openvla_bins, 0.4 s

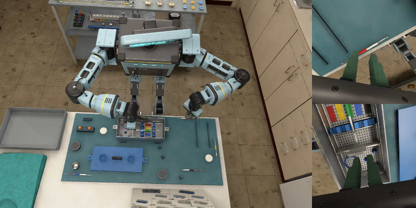R -142 136 1317, -5 49 87, -1 87 -49, 12. L 215 74 1387, -7 48 88, -70 -65 30, 21. Base. Camera 1358, 5 -48 -88

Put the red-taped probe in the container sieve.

57 128 110 128 128 128 29 132 130 143 123 156 179 48 128 128 128
